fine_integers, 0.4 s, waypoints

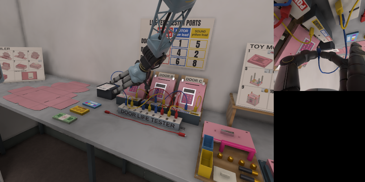R 582 636 132, -19 68 -71, -97 -25 2, 5, tips 0 -16 157, 30 107 171, 0 12 160, -30 107 171. Base. Camera 375 -188 402, 27 90 -34, 96 -27 5
58236,63623,13204,-20050,15762,8457,478,0,-1635,15744,3035,10662,17123,0,1173,15993,-3034,10749,17066,0,0,0

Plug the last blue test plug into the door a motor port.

58236,63623,9604,-20003,15748,8551,0,0,-135,14898,3034,10706,17137,0,-1231,14460,-3034,10766,17074,37,16,0
